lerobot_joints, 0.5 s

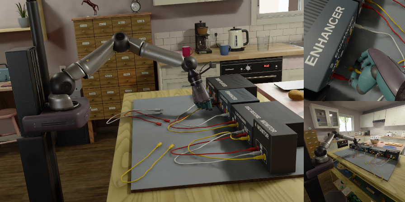R joints -30 64 -49 64 34 50 94, 741 37 40, 39 36 -85, -4 -91 -41, 1, tips 18 35 106, 19 56 108, 7 45 63, -10 43 56, -22 42 51. Torso joints 707. Base. Camera 419 -1499 547, 3 96 -28, 100 -5 -8
{"j1.pos": -30.1, "j2.pos": 64.0, "j3.pos": -49.1, "j4.pos": 64.0, "j5.pos": 33.6, "j6.pos": 50.4, "j7.pos": 94.0, "grip.pos": 1, "thumb_x.pos": 17.8, "thumb_y.pos": 34.5, "thumb_z.pos": 106.0, "index_x.pos": 18.6, "index_y.pos": 55.6, "index_z.pos": 107.7, "middle_x.pos": 6.7, "middle_y.pos": 44.9, "middle_z.pos": 62.6, "ring_x.pos": -10.0, "ring_y.pos": 43.0, "ring_z.pos": 55.6, "little_x.pos": -21.9, "little_y.pos": 42.0, "little_z.pos": 50.8, "t1.pos": 707.1, "forward.pos": 0.0, "left.pos": 0.0, "turn_left.pos": 0.0}

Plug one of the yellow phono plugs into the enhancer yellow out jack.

{"j1.pos": -29.8, "j2.pos": 63.9, "j3.pos": -49.1, "j4.pos": 63.9, "j5.pos": 33.6, "j6.pos": 50.3, "j7.pos": 93.7, "grip.pos": 0, "thumb_x.pos": 18.7, "thumb_y.pos": 40.0, "thumb_z.pos": 103.6, "index_x.pos": 19.7, "index_y.pos": 49.4, "index_z.pos": 104.4, "middle_x.pos": 6.7, "middle_y.pos": 45.0, "middle_z.pos": 62.6, "ring_x.pos": -10.0, "ring_y.pos": 42.7, "ring_z.pos": 56.0, "little_x.pos": -21.5, "little_y.pos": 41.7, "little_z.pos": 51.1, "t1.pos": 707.1, "forward.pos": 0.0, "left.pos": 0.0, "turn_left.pos": 0.0}
